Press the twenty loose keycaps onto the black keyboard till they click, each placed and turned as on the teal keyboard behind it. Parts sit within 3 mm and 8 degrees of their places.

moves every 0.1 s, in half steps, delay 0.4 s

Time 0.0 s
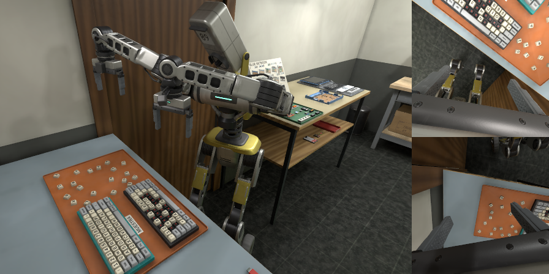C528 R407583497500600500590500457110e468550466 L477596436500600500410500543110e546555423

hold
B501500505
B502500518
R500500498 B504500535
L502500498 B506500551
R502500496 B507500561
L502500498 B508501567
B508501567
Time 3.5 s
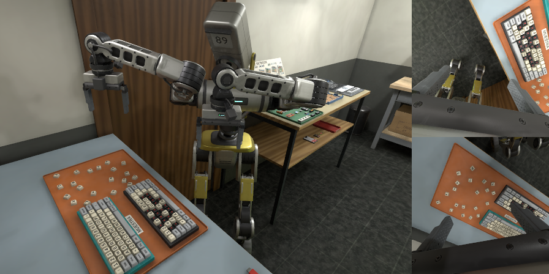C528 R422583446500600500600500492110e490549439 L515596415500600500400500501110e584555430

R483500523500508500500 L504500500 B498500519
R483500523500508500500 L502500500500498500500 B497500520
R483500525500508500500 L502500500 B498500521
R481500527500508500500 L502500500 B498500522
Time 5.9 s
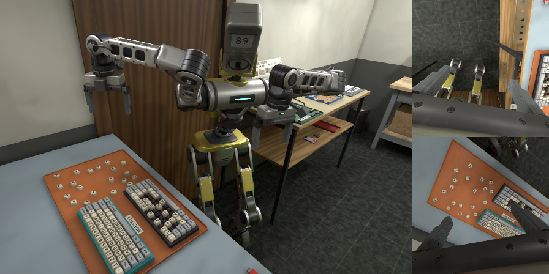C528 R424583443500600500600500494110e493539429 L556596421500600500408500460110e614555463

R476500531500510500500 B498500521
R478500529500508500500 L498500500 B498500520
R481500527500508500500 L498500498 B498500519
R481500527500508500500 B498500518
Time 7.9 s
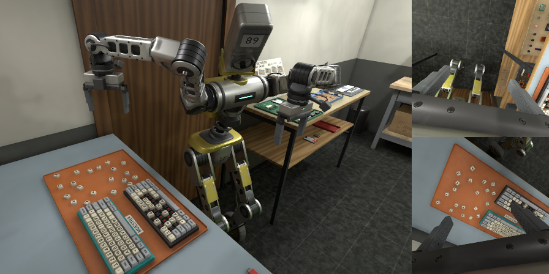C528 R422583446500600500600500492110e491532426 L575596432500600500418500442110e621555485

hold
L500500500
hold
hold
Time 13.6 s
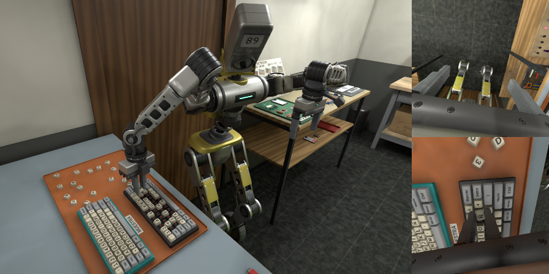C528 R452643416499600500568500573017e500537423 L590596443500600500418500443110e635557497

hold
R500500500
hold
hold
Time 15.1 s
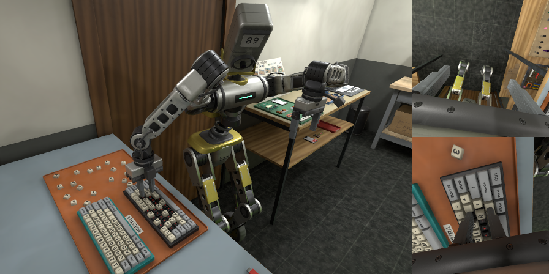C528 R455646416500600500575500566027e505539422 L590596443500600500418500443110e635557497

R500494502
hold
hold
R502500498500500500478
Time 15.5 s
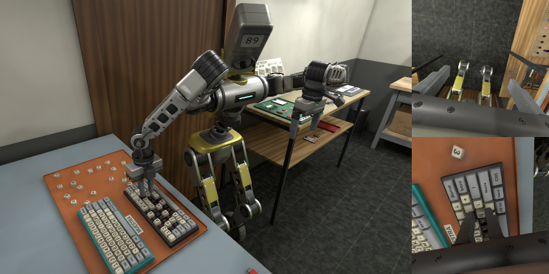C528 R455646416500600500575500566022e505539422 L590596443500600500418500443110e635557497

hold
R502502498
R502504498
R500506498
R500506500
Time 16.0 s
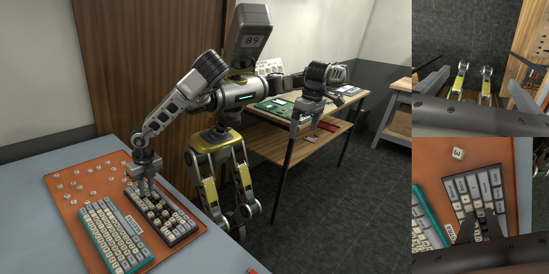C528 R455645416500600500575500566022e505538423 L590596443500600500418500443110e635557497

R500504502
R498504502
hold
R498502502
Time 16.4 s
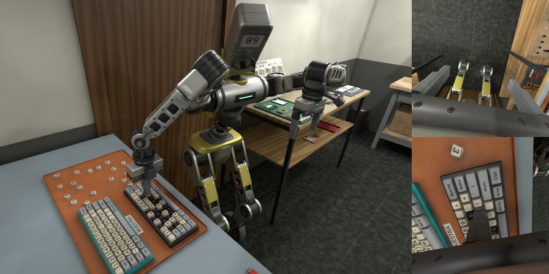C528 R456645416500600500575500566000e506539422 L590596443500600500418500443110e635557497

R498498502
R500494502
R500494500
hold
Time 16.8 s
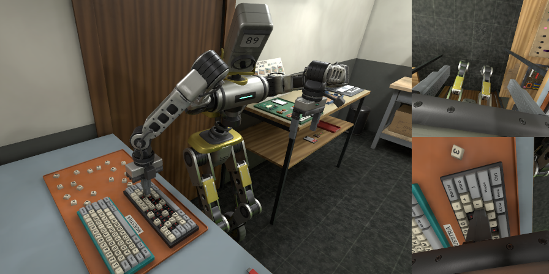C528 R455646416500600500575500566000e505539422 L590596443500600500418500443110e635557497

hold
hold
R500500500500500500521
hold
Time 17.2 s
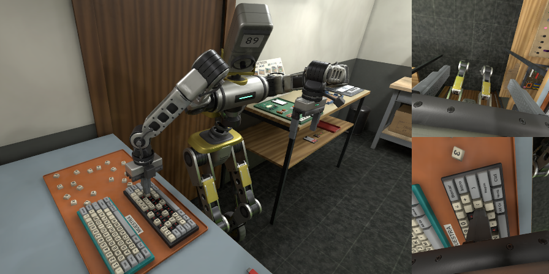C528 R455645416500600500575500566000e505538423 L590596443500600500418500443110e635557497

hold
hold
hold
hold
R500500500500500500479
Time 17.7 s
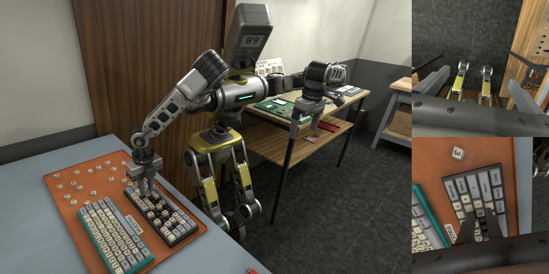C528 R455645416500600500575500566021e505538423 L590596443500600500418500443110e635557497

hold
R500502500
hold
R500504500
R500508500
R500514500
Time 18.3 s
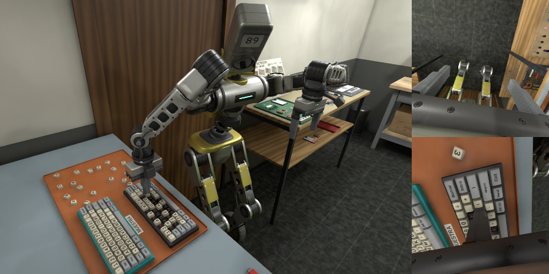C528 R455645416500600500575500566000e505538423 L590596443500600500418500443110e635557497

R502522500
R502528500
hold
R502516500
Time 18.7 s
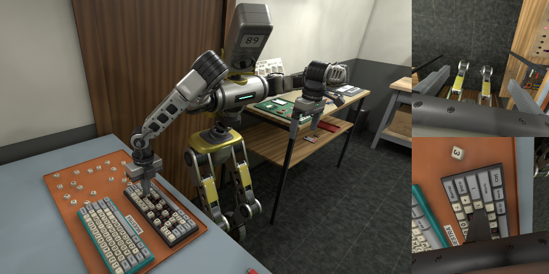C528 R455646416500600500575500566000e505539422 L590596443500600500418500443110e635557497

R502498500
R502488500
R500488500
hold
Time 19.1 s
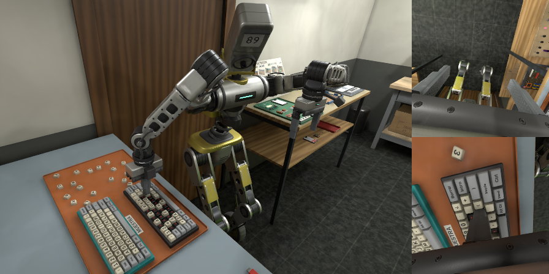C528 R455646416499600500575501566000e504539422 L591596443500600500418499443110e635557497

hold
hold
R496492508500494500525
R487486519500486500500
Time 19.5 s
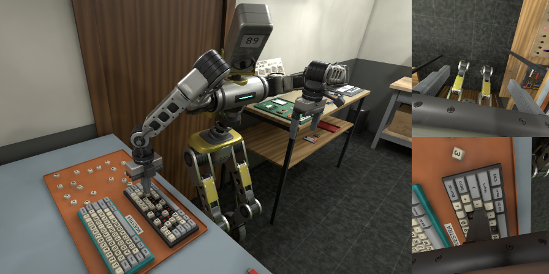C528 R455644416500600500575500566000e506538423 L590596443500600500418500443110e635557497

R468486544498472500500
R450490570500456500500e425464522
R439496587500444500500
R433500597500438500500
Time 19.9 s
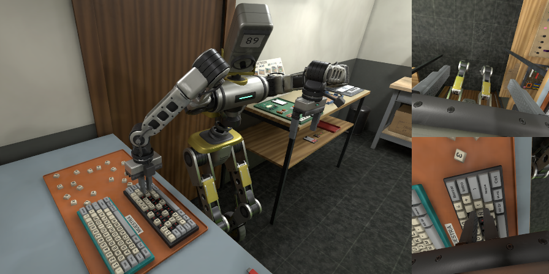C528 R454643417500600500573500568025e506538423 L590596442500600500418500443110e635557497

R431500601500434502500
R431502601502434502500e404492533
R431504601502434500500e421516510
R431506599500436500500e428536492
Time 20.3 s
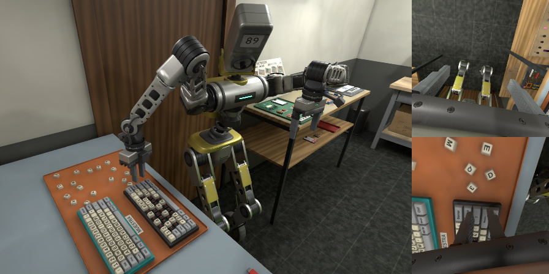C528 R446641430500600500551500586025e491531428 L590596443500600500418500443110e635557497

R435510591500440502500e429548486
R444516581500446502500e433554486
R459522556502460502500e447552487
R476524531502478502500e465542488
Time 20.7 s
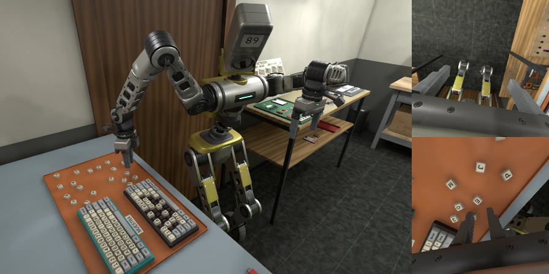C528 R429642454501600500500500600025e470529435 L590596443500600500418500443110e635557497

R491516512500490502500e482524491
Re496510496
hold
hold
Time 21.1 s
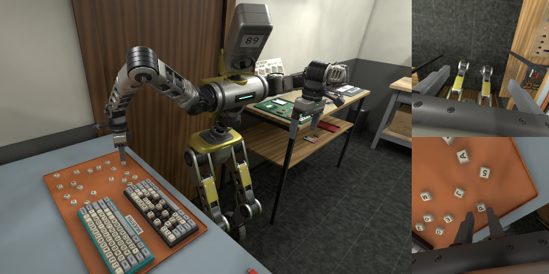C528 R419646469500600500467500595025e456540432 L590596443500600500418500443110e635557497

R500506496
R502514492500498500500e498510492
R502520494e495518490
R502522498e492520492
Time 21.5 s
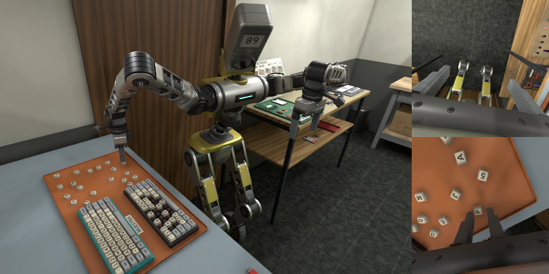C528 R419647470500600500465500594025e454543431 L590596443500600500418500443110e635557497

R500520500
R500514500
hold
R500502500
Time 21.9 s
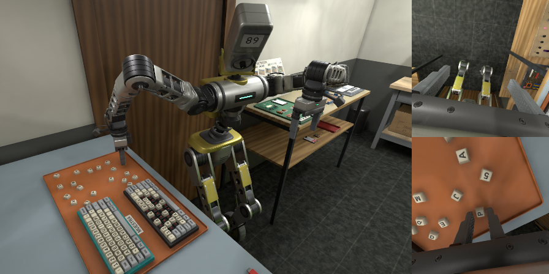C528 R419650469500600500464500593025e454545430 L590596442500600500418500443110e635557497

hold
hold
R500500500500500500487
hold
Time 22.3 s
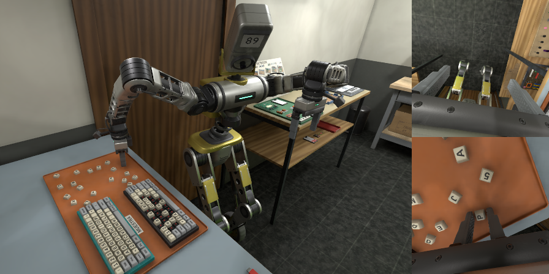C528 R419653469500600500464500593025e452547430 L590596443500600500418500443110e635557497

hold
hold
R500502500500500500493
R500502500500500500504
hold
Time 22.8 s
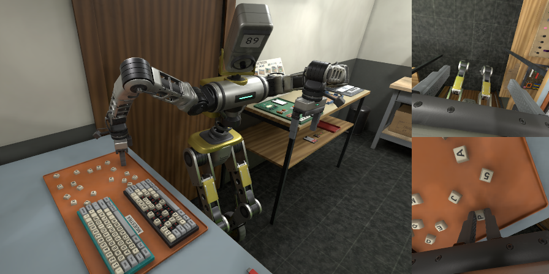C528 R419652469500600500464500593017e452547430 L590596443500600500418500443110e635557497

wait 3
R500484500
R500470498500502500500
R505468490500506500500
R513476479500512500500
R528480453500528500500
R544482428500544500500
R555484409500556498500
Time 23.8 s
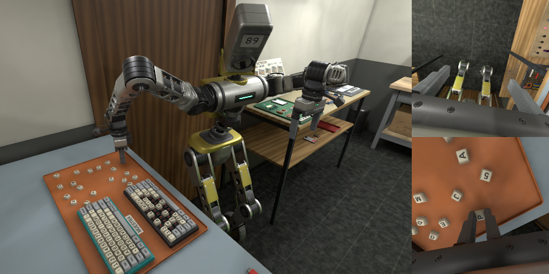C528 R419648468500600500465500594017e454545429 L590596443500600500418500443110e635557497

R561488399500562498500
R564494395500566498500
R564498395500568500500
R564498393498568500500
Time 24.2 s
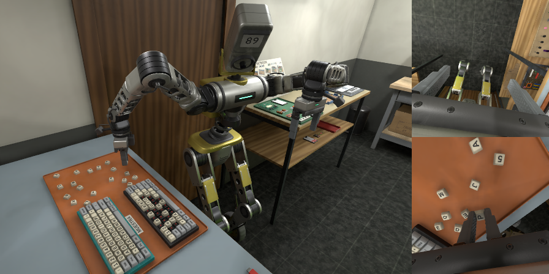C528 R425645459499600500484500599017e466541425 L590596443500600500418500443110e635557497

R564500395498566500500
R557502403498562498500
R550504417500554498500
R535504442500538498500
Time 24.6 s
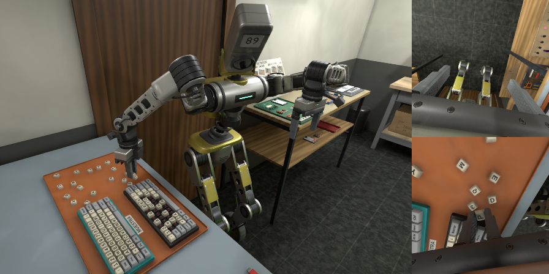C528 R439643434500600501536499593017e490542419 L590596443500600500418500443110e635557497

R520506467498522500500
R507508486498510500500
R500510496
hold
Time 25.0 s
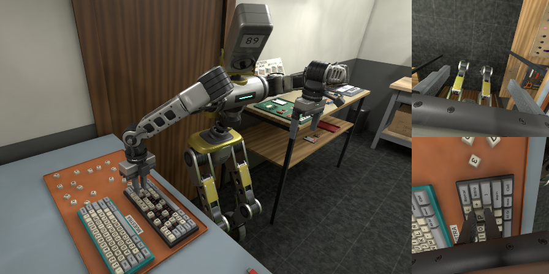C528 R451644415500600501570499571017e509548417 L590596443500600500418500443110e635557497

hold
hold
R500500500500500500510
R500500500500500500505
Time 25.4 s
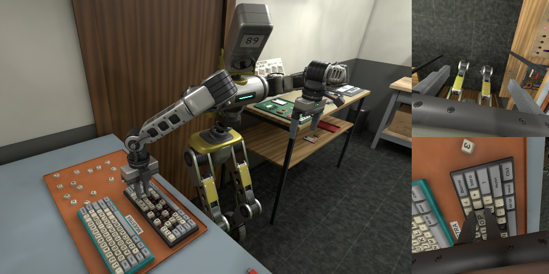C528 R452646412500600500575500566017e512550417 L590596443500600500418500443110e635557497

hold
hold
R500498500
R500494500
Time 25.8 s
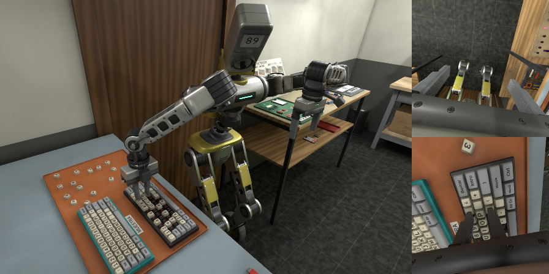C528 R452646412500600500575500566027e512550417 L590596443500600500418500443110e635557497

R500494498
R500496498
hold
hold
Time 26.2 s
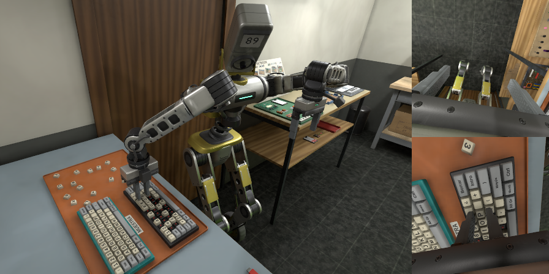C528 R452646412500600500575500566022e512550417 L590596443500600500418500443110e635557497

hold
R500502500500500500478
hold
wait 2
R500504500
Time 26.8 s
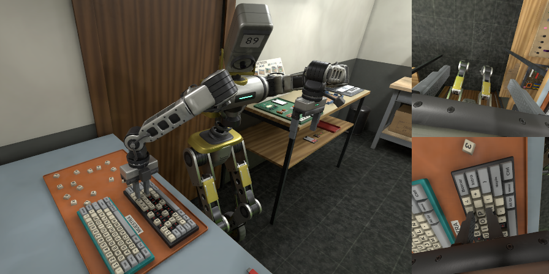C528 R452645412500600500575500566022e512549417 L590596443500600500418500443110e635557497

R500508500
R500516500
R500524500
R500528500e488506493
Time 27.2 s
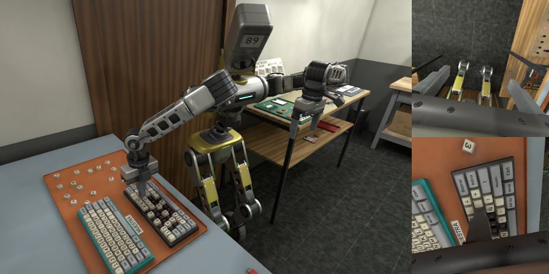C528 R452645412500600500575500566000e512550417 L590596443500600500418500443110e635557497

R500528502
R500516500
R500498500
R500488502
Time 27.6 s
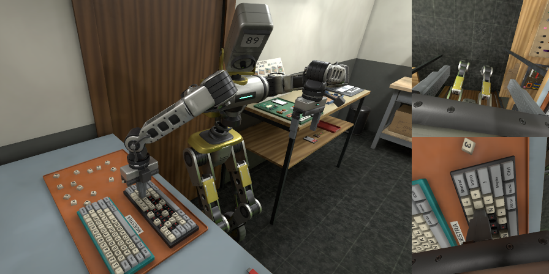C528 R452646412500600499575501566000e512550417 L591596443500600500418500443110e635557497

R500486502
hold
hold
hold
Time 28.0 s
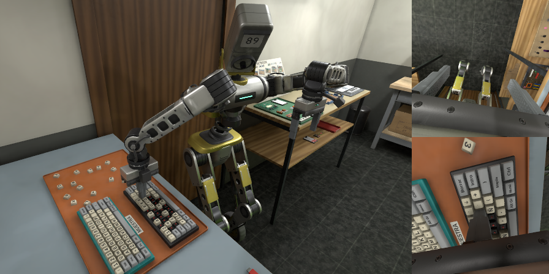C528 R452646412500600500575500566000e511549417 L590596443500600500418500443110e635557497

R492494500500496500525
R478488497500492500500
R450488493500484500500
R424490492500476500500
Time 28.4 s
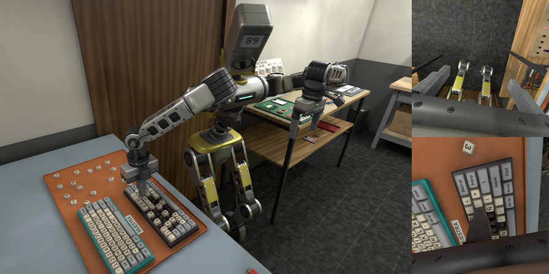C528 R452644412500600500575500566000e512549418 L590596443500600500418500443110e635557497

R404494493500468500500
R394498492500464500500
R390502490500464502500
R392506490500464502500
